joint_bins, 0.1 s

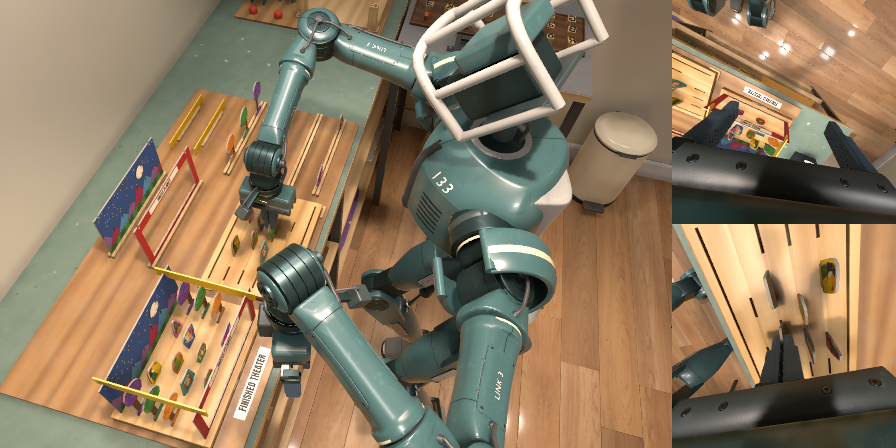R joints 100 24 -111 101 -84 71 -1, 435 -67 90, 0 0 -100, 97 -25 0, 2. L joints 123 71 -92 114 -67 112 -133, 350 327 328, 0 0 -100, 0 100 0, 110. Torso joints 375. Base. Camera 314 617 1046, -2 -58 -81, -100 -1 4

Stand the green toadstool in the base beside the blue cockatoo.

127 128 128 128 127 127 129 0 128 128 128 128 128 128 128 255 128 128 128 128
